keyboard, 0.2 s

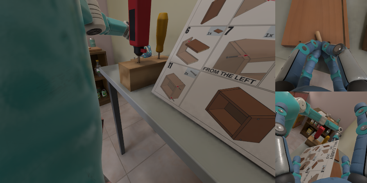R 267 -253 -23, -81 7 59, 58 25 77, 126, tips 0 -73 123, 72 0 123, 0 72 123, -72 0 123. L 64 132 599, 62 59 -51, -13 -57 -81, 0, tips 0 6 124, 7 0 124, 0 -7 124, -7 0 123. Base. Head 60 33. Camera 159, 0 54 84, 100 0 0

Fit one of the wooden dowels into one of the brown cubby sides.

L> d1 r2 s1
